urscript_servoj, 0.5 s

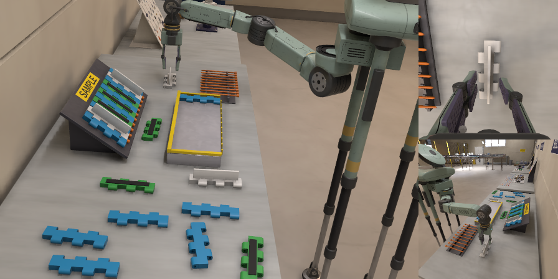R joints 45 103 -91 49 -79 98 81, 857 -224 79, 0 0 -100, 97 24 0, 41. Torso joints 618. Base. Camera 373 1665 769, 14 -87 -47, -98 -19 7
servoj([0.7803, 1.8060, -1.5939, 0.8594, -1.3762, 1.7069, 1.4161])
rq_move(168)
set_torso([0.618])
set_base([0.000, 0.000, 0.0000])

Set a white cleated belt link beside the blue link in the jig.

servoj([0.7860, 1.7860, -1.6021, 0.8737, -1.3828, 1.6861, 1.4299])
rq_move(209)
